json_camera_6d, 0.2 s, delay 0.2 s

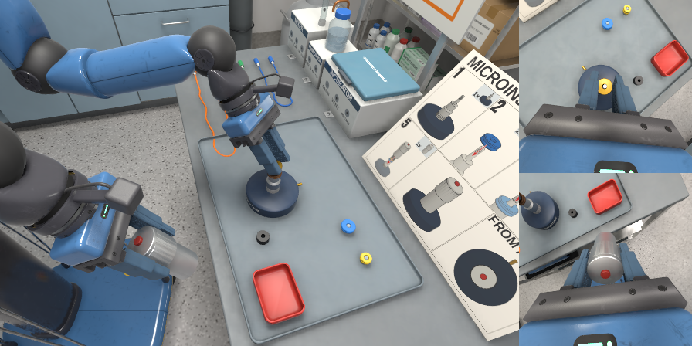R -135 105 415, 48 53 70, 3 79 -62, 46. L 33 -21 584, 48 75 46, -50 67 -55, 25. Camera 564, 4 -62 -79
{"right": {"position": [-0.135, 0.105, 0.415], "rotation": [0.877, -0.319, -0.360, 0.033, 0.787, -0.616], "gripper": 0.046}, "left": {"position": [0.033, -0.021, 0.584], "rotation": [0.720, -0.032, -0.693, -0.502, 0.665, -0.553], "gripper": 0.025}}

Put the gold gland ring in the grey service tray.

{"right": {"position": [-0.135, 0.104, 0.415], "rotation": [0.876, -0.319, -0.361, 0.033, 0.788, -0.615], "gripper": 0.036}, "left": {"position": [0.059, -0.032, 0.557], "rotation": [0.721, -0.031, -0.693, -0.502, 0.665, -0.552], "gripper": 0.000}}
